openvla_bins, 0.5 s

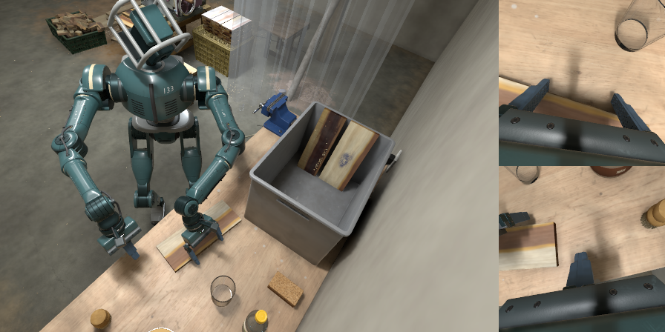R -370 287 933, 24 79 56, -64 56 -52, 0. L -147 301 1047, 28 81 52, -64 56 -53, 110. Camera 1926, 12 -61 -78

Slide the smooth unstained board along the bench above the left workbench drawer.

128 128 128 128 128 128 0 102 110 138 128 123 120 255
